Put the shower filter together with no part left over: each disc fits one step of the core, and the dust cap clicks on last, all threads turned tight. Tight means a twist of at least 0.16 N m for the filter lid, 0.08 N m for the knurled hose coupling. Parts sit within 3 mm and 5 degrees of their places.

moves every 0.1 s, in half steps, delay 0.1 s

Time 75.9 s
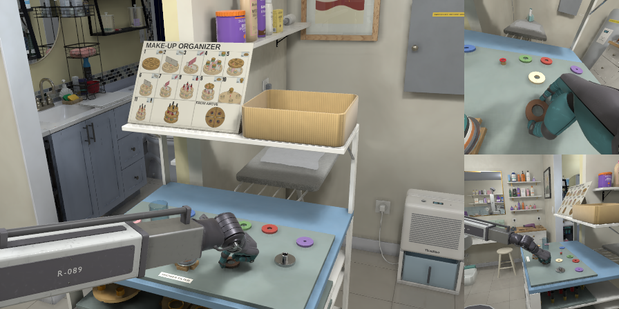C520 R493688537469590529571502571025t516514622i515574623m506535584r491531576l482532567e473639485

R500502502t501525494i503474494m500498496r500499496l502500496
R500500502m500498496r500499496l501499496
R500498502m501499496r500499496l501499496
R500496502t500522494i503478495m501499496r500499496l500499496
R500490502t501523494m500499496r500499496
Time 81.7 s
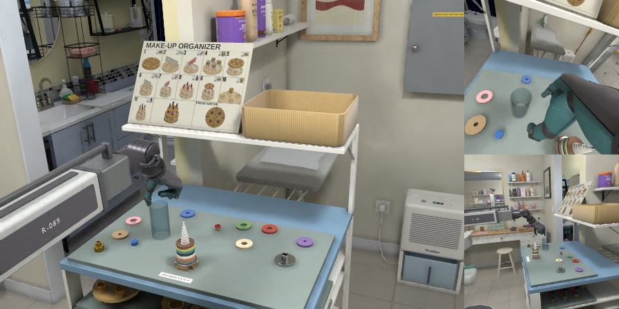C520 R439651567469593520572509569036t515509622i515586623m507536586r492532578l482532570e428605510

R435506586506500502500
R433506584506500502500
R435508584506500500500
R437518582506500500500
R439532580506500500500
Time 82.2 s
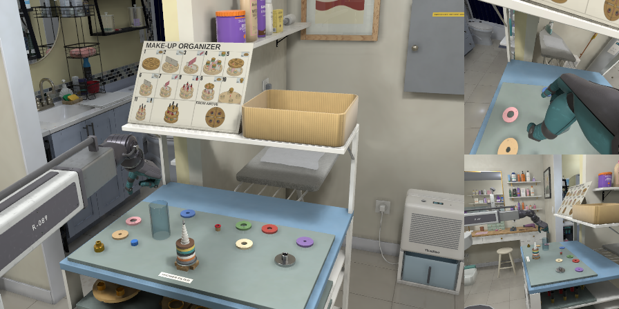C520 R420652590469592524572505570036t515509622i515586623m507536587r492532579l482532570e414607529

R450558565506500500500
R463582548506500502500
R480598529
R493602512504500500500
R500586502
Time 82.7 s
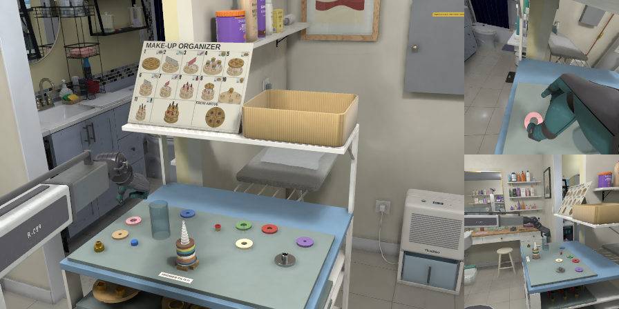C520 R409672603469591528572503570036t515509622i515586623m507536587r492532579l482532570e404622542

R502562498
R504534498
hold
hold
hold
hold
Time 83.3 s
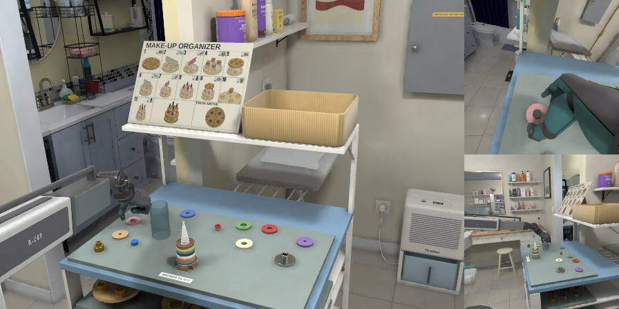C520 R409683603469591529572502570036t515509622i515586623m507536587r492532579l482532570e403635542

hold
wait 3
R502512496
R500524494
R500530496
R502528498
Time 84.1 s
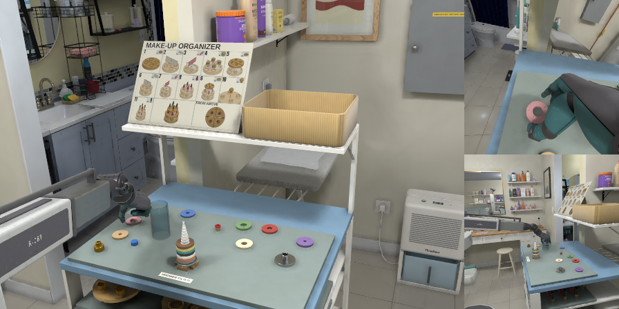C520 R409685602469591529572502570036t515509622i515586623m507536587r492532579l482532570e403636542

R502518500
hold
R502506500
hold
Rt500501500i500498500
Rt499504500i500494500
Ri500495500
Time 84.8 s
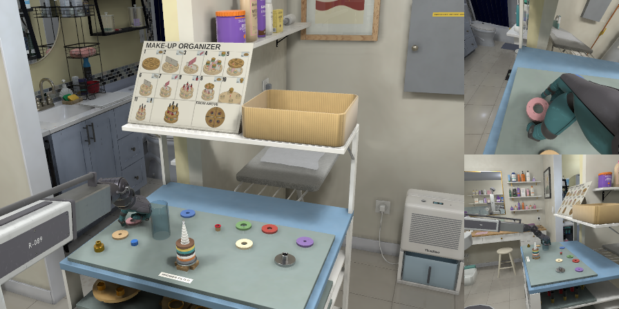C520 R409688602469591529572502570036t516509622i515585623m507536587r492532579l482532570e403639542

Ri500494500
Ri500493500
hold
Rt500505500i500494500
Rt500506500i500495500
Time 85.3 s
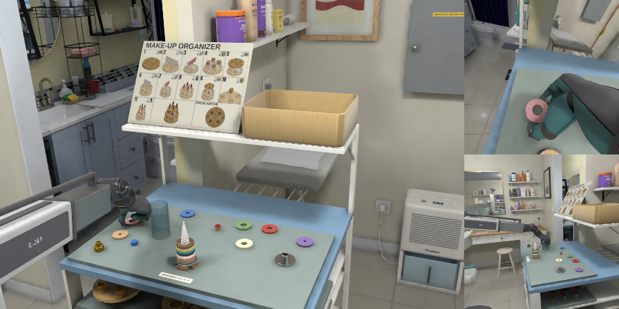C520 R409688602469591529572502570031t515510622i515577623m507536587r492532579l482532570e403639542

hold
Rt499503499i500499500
Rt500512498i501491499m500500498r500499497l501500499
Rt500521496i502481497m500498496r500499496l501499496
R502504502t501526495i503475495m500498496r500499496
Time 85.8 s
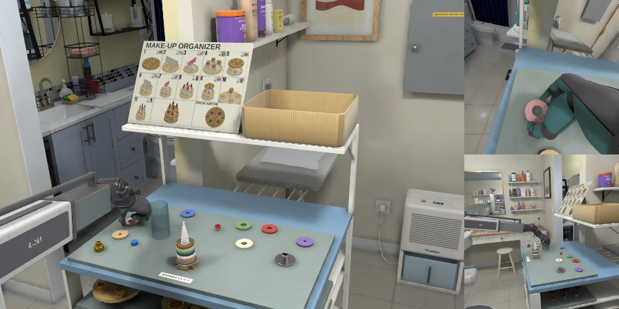C520 R409688602469591529572502570027t516512622i515574623m507536587r492531578l482532570e403639542

R502502502m500498496r500499496l501499496
R502498502t500525494i503474494m500498496r500499496l502499496
R502494500t501526494i503475494m500498496r500499496
R500494500t501524493i504476494m500499496r500499496l501500496
R500488500t502525493i504478495m500499496r500499496l501499496
